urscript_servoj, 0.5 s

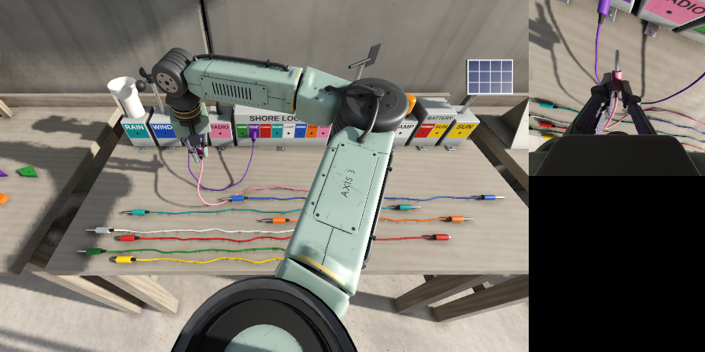R joints 33 102 -87 105 97 -85 55, 708 181 96, 11 4 -99, 31 -95 -1, 13. Torso joints 620. Base. Head 0 50. Camera 232 0 565, 64 0 -77, 0 -100 0
servoj([0.5763, 1.7791, -1.5203, 1.8371, 1.6933, -1.4922, 0.9590])
rq_move(227)
set_torso([0.620])
set_base([0.000, 0.000, 0.0000])
set_head([-0.0016, 0.8796])

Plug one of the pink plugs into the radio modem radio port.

servoj([0.5886, 1.7686, -1.5789, 1.7137, 1.6664, -1.4801, 1.1134])
rq_move(255)
set_torso([0.618])
set_base([0.000, 0.000, 0.0001])
